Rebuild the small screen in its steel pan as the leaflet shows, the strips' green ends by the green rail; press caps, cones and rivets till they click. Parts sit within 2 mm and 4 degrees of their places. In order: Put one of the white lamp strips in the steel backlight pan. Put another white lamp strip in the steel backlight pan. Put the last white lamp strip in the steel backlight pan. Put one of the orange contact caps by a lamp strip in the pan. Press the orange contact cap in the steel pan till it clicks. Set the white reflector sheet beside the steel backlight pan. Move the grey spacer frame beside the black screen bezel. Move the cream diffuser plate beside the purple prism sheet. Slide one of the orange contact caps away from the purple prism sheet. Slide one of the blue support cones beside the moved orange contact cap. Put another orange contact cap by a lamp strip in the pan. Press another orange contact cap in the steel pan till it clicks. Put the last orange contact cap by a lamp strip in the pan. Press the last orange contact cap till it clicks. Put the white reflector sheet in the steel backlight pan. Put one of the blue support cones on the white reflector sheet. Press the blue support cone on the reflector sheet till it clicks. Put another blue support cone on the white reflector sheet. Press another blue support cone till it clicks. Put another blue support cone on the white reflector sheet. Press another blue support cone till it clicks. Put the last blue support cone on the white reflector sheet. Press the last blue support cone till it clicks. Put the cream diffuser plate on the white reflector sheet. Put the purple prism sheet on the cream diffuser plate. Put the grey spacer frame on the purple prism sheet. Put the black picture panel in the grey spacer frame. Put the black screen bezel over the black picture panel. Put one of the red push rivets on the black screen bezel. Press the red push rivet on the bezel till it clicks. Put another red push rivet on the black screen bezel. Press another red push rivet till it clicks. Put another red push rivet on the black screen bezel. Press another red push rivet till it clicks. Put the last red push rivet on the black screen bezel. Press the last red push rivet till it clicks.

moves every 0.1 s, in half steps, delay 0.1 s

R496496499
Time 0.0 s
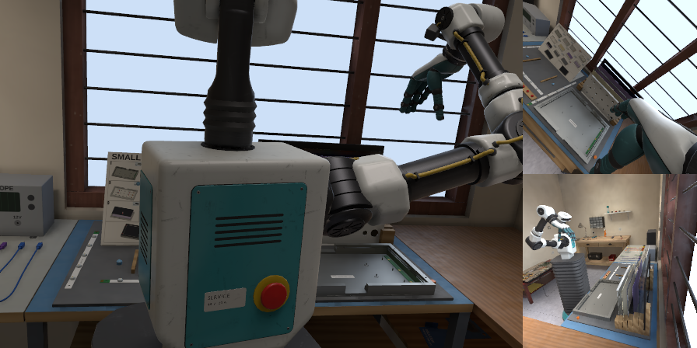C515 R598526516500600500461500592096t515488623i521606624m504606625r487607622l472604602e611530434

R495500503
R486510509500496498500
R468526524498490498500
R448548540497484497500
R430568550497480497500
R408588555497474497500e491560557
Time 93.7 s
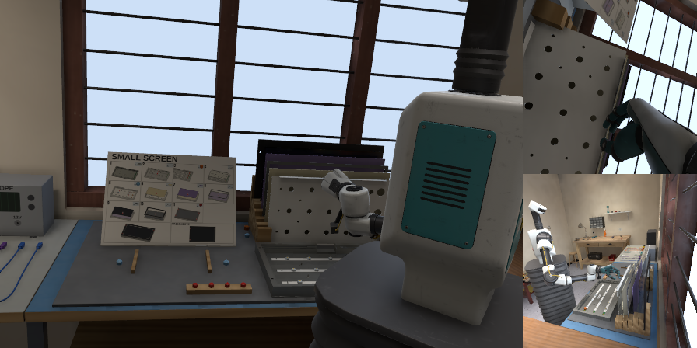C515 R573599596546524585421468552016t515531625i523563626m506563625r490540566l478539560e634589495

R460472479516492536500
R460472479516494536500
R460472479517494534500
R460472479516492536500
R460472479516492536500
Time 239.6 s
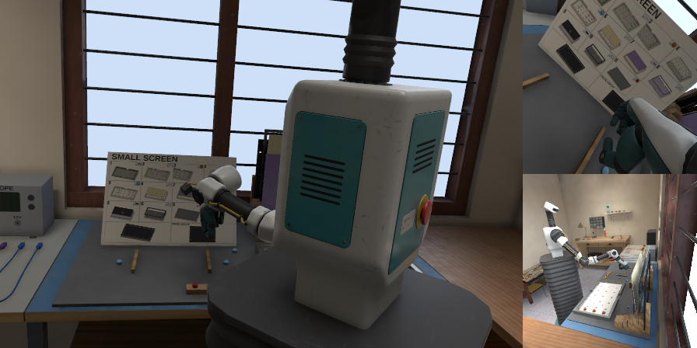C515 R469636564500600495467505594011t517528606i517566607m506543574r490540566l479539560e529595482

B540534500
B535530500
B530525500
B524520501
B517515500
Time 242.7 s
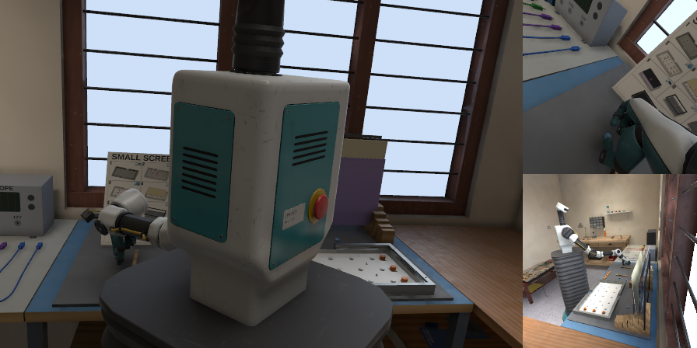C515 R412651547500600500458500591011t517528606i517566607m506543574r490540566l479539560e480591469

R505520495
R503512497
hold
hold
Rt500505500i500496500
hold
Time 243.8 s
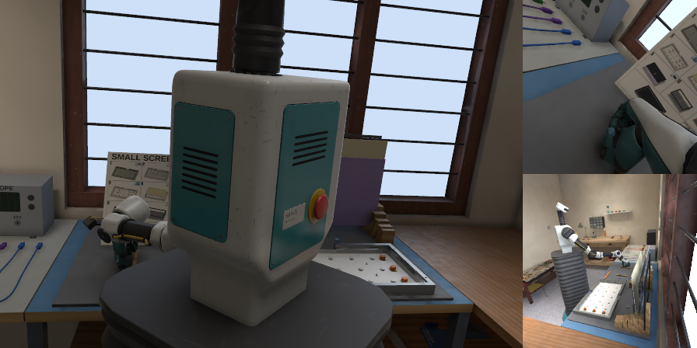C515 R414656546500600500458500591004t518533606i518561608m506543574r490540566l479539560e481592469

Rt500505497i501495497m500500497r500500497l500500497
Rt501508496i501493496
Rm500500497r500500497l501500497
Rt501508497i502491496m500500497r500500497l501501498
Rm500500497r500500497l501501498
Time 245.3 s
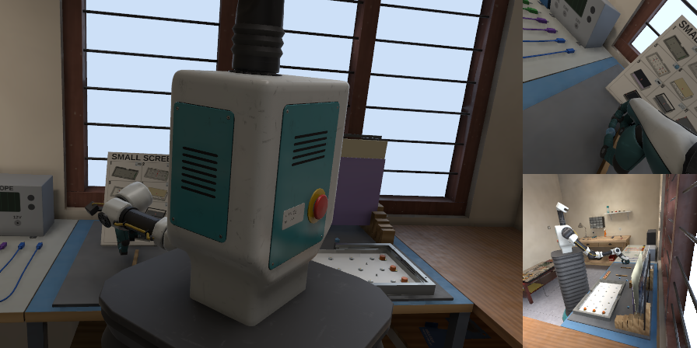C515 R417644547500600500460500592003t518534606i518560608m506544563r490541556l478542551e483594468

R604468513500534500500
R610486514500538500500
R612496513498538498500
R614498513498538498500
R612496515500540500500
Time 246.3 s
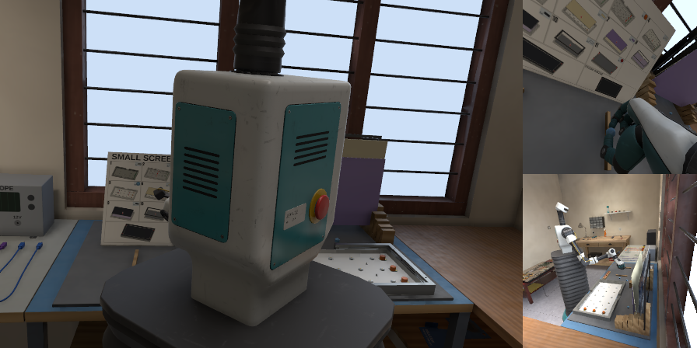C515 R471639555500600500524500597003t518534606i518560608m506545563r490543556l478542551e517604471

R606496513500538498500
R608496514498540498500
R606496513498540500500
R608496514500540500500
R608496514500538498500
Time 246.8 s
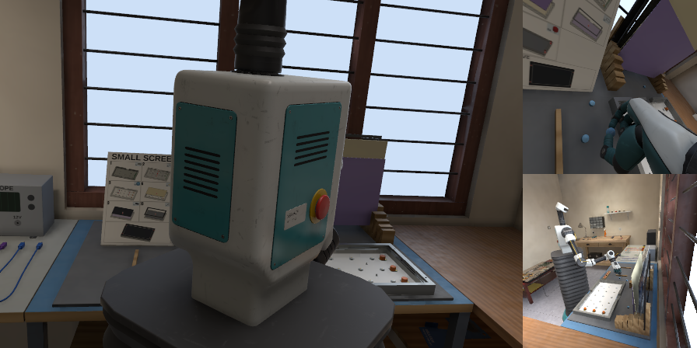C515 R498639559499600500555500583003t518534606i518560608m506545563r490543556l478542551e538599478

R610496514500538498500
R612496515500538500500
R610496514500538500500
R610500514498538500500
R606506513498536500500
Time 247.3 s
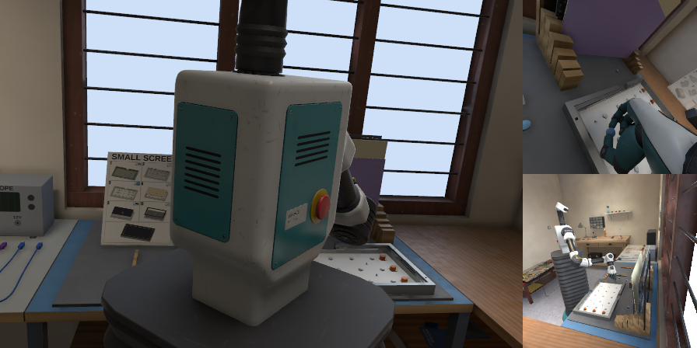C515 R526639563500600501580500560003t518534606i518560608m506545563r490543556l478542551e559585486

R590528512500530500500
R570548509500522498500
R540552503500514498500
R516540500
R500522498
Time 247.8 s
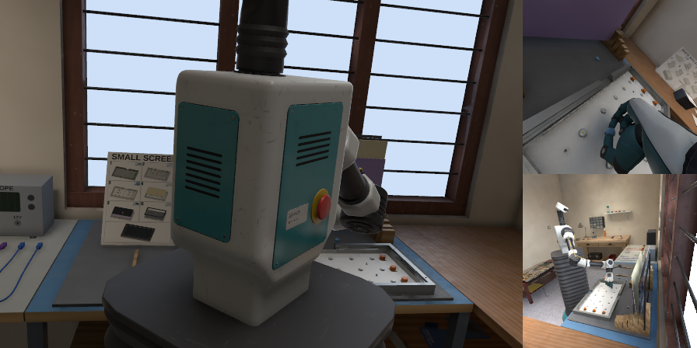C515 R544648566500600500590500543003t518534606i518560608m506545563r490543556l478542551e565579488

R498508498500500500500
hold
hold
hold
R504498499
R509500498
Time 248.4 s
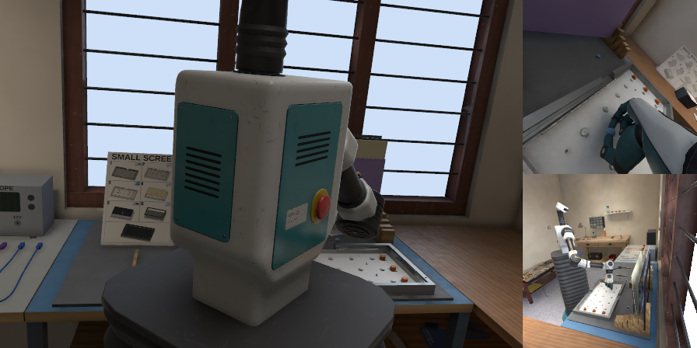C515 R544651566500600500590500543003t518534606i518560608m506545563r490543556l478542551e563582487

R509498498
hold
R498498500
R498502500t500507497i502490494
R498506498
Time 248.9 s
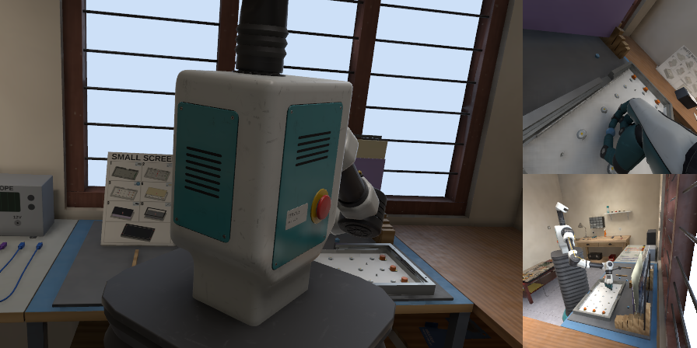C515 R546651565500600500590500543003t518534606i518560608m506545563r490543556l478542551e564581487

R498508498
R498506498
hold
hold
hold
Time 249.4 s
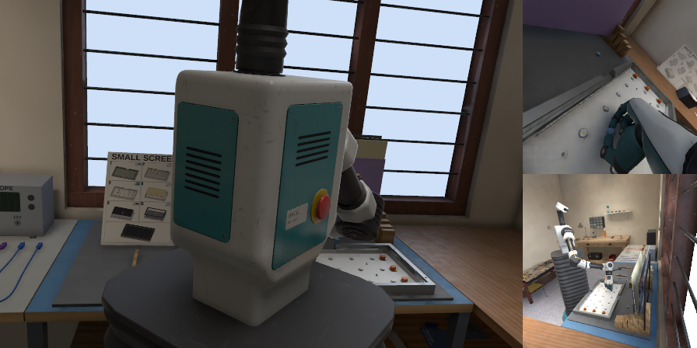C515 R546653565500600500590500543003t518534606i518559608m506545563r490543556l478542551e563583486

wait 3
R496496501
hold
hold
Rt500509496i502488492
Ri502489493
Rt500503499i501496498
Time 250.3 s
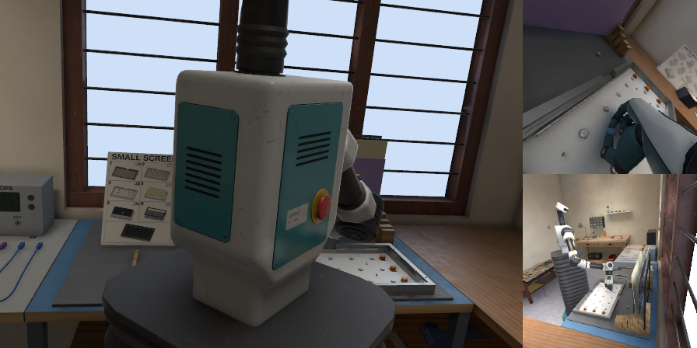C515 R546653566500600500590500543003t518534606i518560608m506545563r490543556l478542551e563583486

Rt500499500i500501500
Rt501496501i500503500
hold
Rt500498500
R500494498i500501500m500499504r500499502l500499501
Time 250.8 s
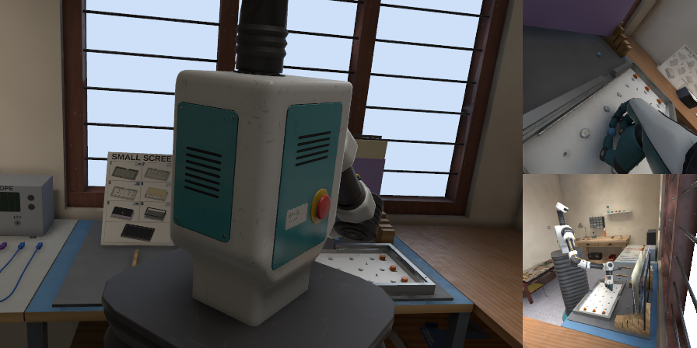C515 R545653566500600500590500543007t518531606i518562608m506545563r490543556l478542551e563583486

R503480497m500499506r500498506l500498505
R505470495m500500507r500499504l500499503
R505474495m500500506r500497504l501499505
Rm500500505r500498504l501499504
hold
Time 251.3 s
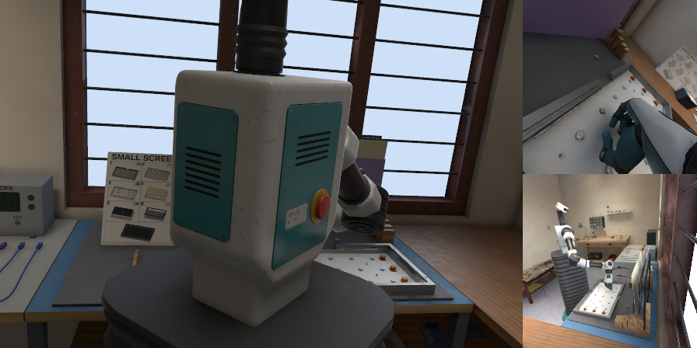C515 R546649565500600500590500543008t517530606i518563608m506544570r490541561l478540555e566579488

Rt500505500i500495500m500500502r500501504l500499502
Rl500500501
R498496498i500495500
Rt500502500i501495500
Ri501495500
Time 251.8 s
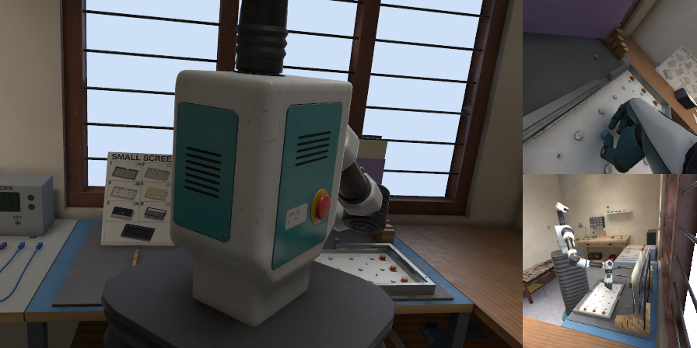C515 R547649565500600500590500543001t517535606i518559608m507543574r490540566l478539559e567578488

Rt500502500i501495500
Rt500502500i500495500
Rt500503500i500497500
R498498498t500503500
R498504498t500504500
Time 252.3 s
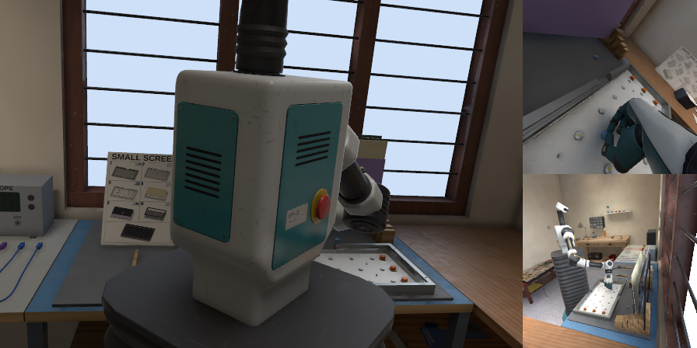C515 R547649565500600500590500543000t517537606i519552608m507543574r490540566l478539559e567578488

R498512498t500505500
R498514500t500501499i500498499
R498516498t501503498i501495497m500500499r500500499l501500499
R498518498m500500498r500500498l501500498
R499518496r500500497
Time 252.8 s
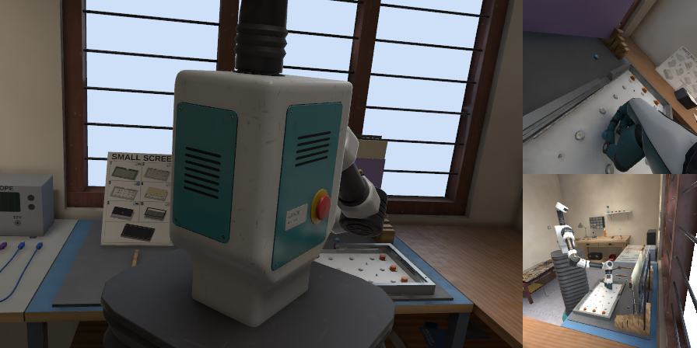C515 R547651565500600501590500543000t517540605i519552607m507543574r490540566l479539559e565580487

R497516495t501502500m500500498
hold
hold
R497504497
R497492497l500500499
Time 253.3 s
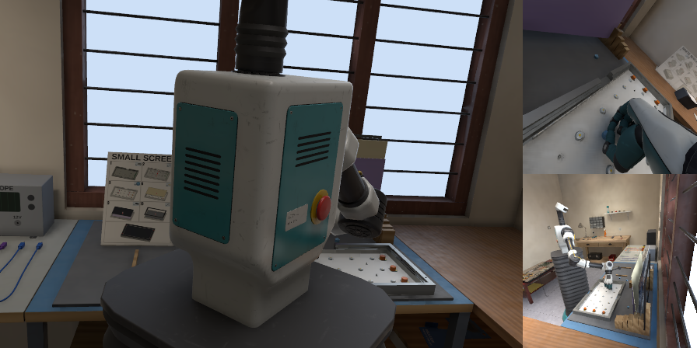C515 R547651565500600501590499543000t517540604i519551606m507544571r490540563l479539557e564581487

R497480497t500499501i500501500l500501500
R495468497t500493502i499509501m500500502r500500502l500500501
R488452499500498498500t500489502i498514500l500500502
R477444503500494500500t500489503i498512501m500500502r500500502
R446450515500484500500t500493501i499507500m499500502l500500501
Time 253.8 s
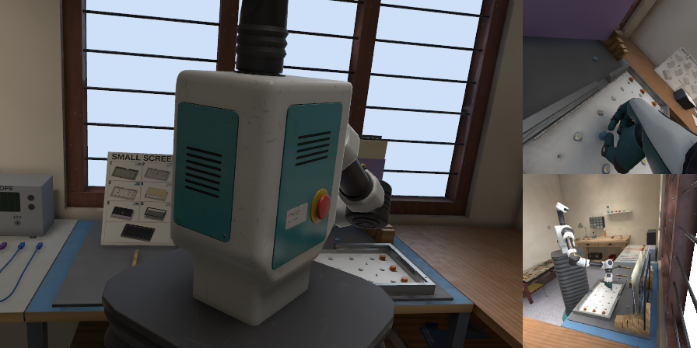C515 R546647565500600500590500543000t517536606i519556607m507543572r490540564l479540558e568575489

R419464525500476500500t500497499r500500501
R397482530500472500500m500500501
R390490533500470500500
R388498533500468498500
R390498533500468498500
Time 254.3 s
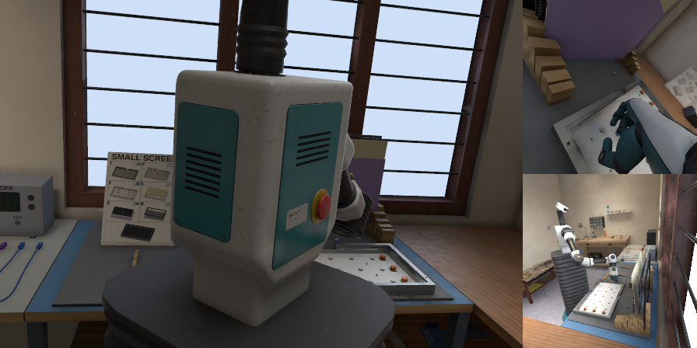C515 R526639572500600500580500560012t517528606i518566608m506543574r490540566l479539559e554585490

R393502531500470500500
R397508532502470500500
R410530527502474500500
R430548519502480500500
R461552510502488500500
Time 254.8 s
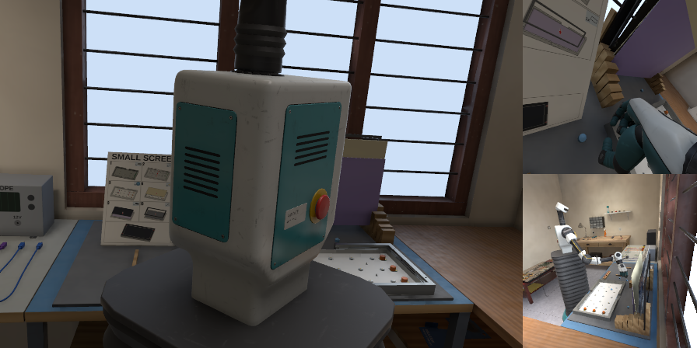C515 R500641580500600499562500579012t518527606i518566608m506543574r490540566l479539559e526592490

R485544503
R500524498
hold
hold
R500496498
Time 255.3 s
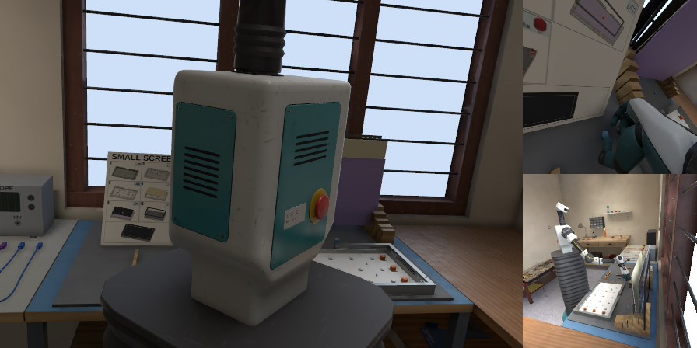C515 R495651582501600500557500582012t518527606i518566608m506543574r490540566l479539559e518593489

hold
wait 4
R503496497
hold
R503496497
hold
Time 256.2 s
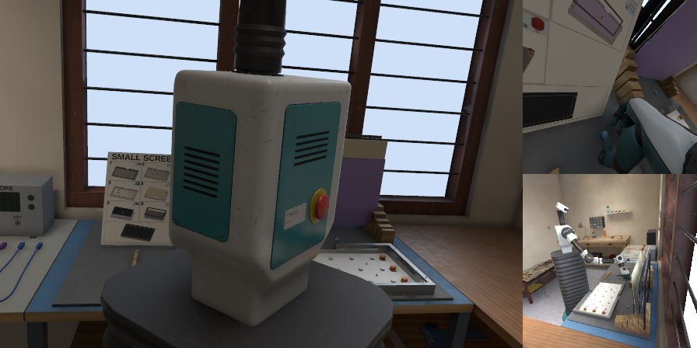C515 R495651582500600500558500582012t518527606i518566608m506543574r490540566l479539559e518593489

hold
R499508496
R499520494
R499524494
R501518496
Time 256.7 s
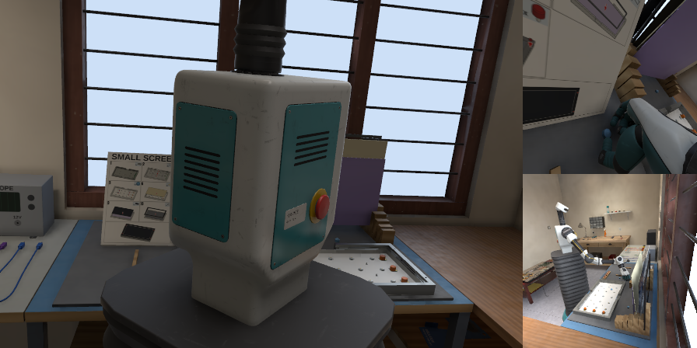C515 R495653581500600500558500582012t518527606i518566608m506543574r490540566l479539559e518593489

R500508498
hold
R498498498
Rt500505501i500496501
hold
Rt500504500i501495500
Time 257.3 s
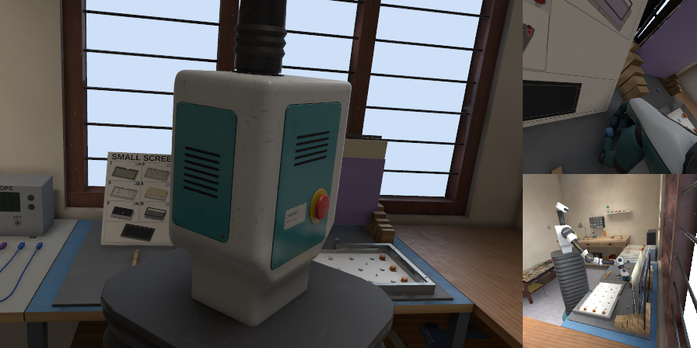C515 R495656581500600500558499582009t518530607i518565608m506543574r490540566l479539559e517593489

Rt500502500i501495500
Ri501495500
Rt500499500i499500500
Rt500501498i500497498m500500499r500500499
Rt501505497i501494497m500500497r500500497l500500497
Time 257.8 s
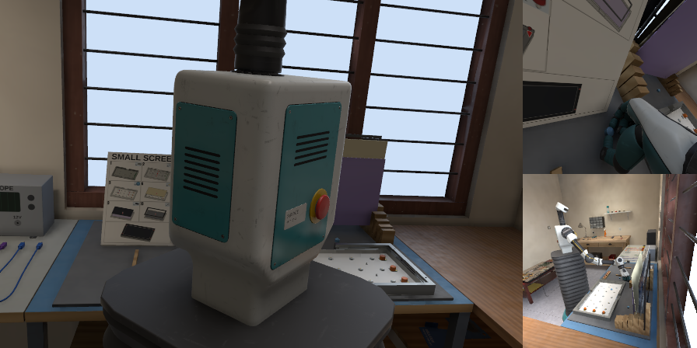C515 R495656581500600500558499582005t517532607i518561608m506543574r490540566l479539559e517593489

Rt501508496i502492496l501500497
Rt501505498i501494498m500500497r500500497
Rt501506498i501494498m500500497r500500497l501501498
Rt501507498i501493498m500500497l500500498
Rt500507497i501492497m500500497r500500497l500500498
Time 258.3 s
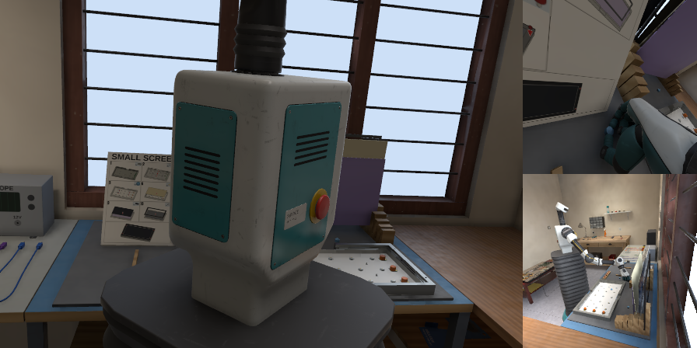C515 R495656581500600500558500582003t518533606i519559607m507544570r490540562l479540555e517593489

Rt500508496i501491496m500500497r500500497l500500498
R501490496t501509496i502490496m500500497l500501498
R501476496m500500497r500501498l500501498
R505454497t501508497i502492496m500500497r499501498l500501498
R510432494500504500500t500505498i500495497m500501498
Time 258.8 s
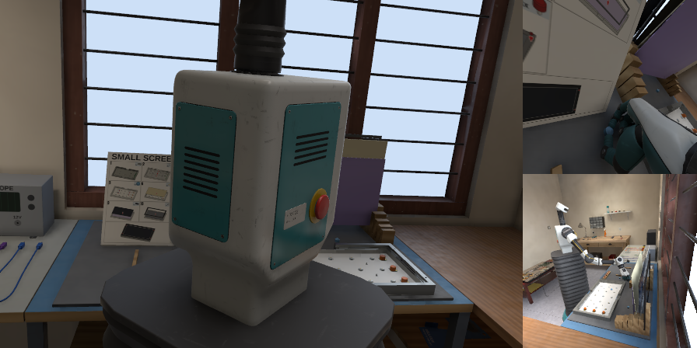C515 R495654581500600500558500582003t518533606i519559608m507544565r491540558l479541553e517594488

R524424483500512500500t501504498r500501499l500501499
R544432469500524500500t501505498m500501499
R561454458500534500500t501506497i501494497r500502499
R570476454498538500500t500507497i501493497
R570490452498538500500t501508496i502492496
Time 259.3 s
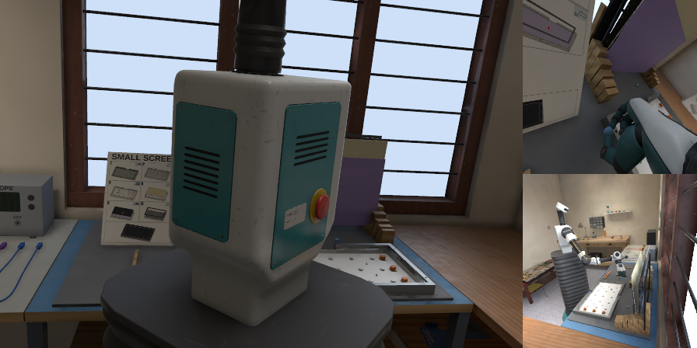C515 R504639575500600501571499570003t518533606i518559608m507545563r490542556l478542551e530593489

R570496454498538500500t501509496i502491495
R570498454500540500500
R570498454500540500500
R570496454498540500500
R567496456498540500500
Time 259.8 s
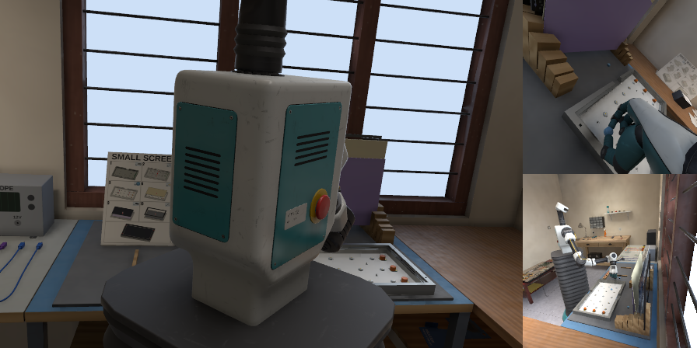C515 R522639564500600501590500543003t518533606i519559608m507545563r490543556l478542551e547590487

R569496456498540500500
R570496454500540500500
R570498454500538500500
R570502454500538500500
R562516459498536500500
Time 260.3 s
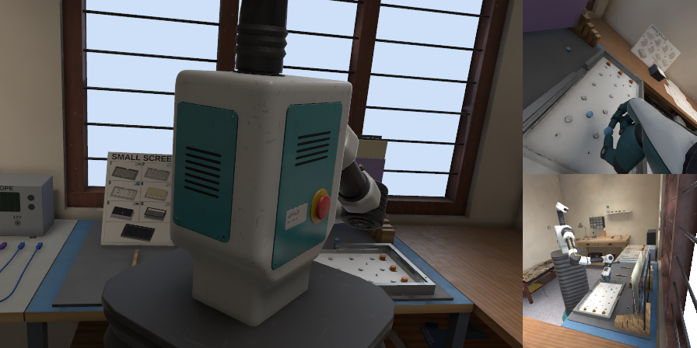C515 R539639553500600501599500511003t518533606i519559608m507545563r490543556l478542551e566577490

R553540465498532500500
R539554474498522500500t501508496i501492495
R520550484498512500500t501505498i501495497
R505530495t501504499
R498512498
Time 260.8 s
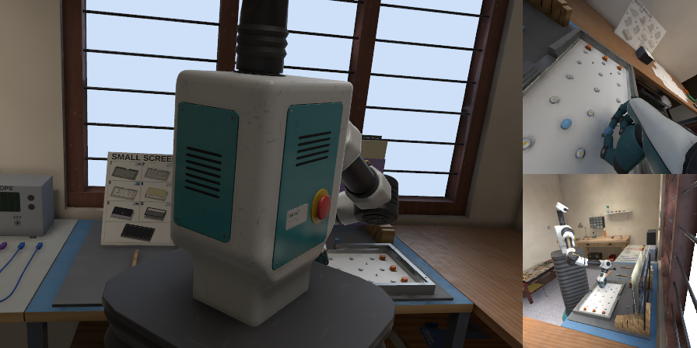C515 R550650546500600500600500491003t518533606i519559608m507545563r490543556l478542551e571573488

R498500500
Rt500504498i500496498m500500501
hold
hold
hold
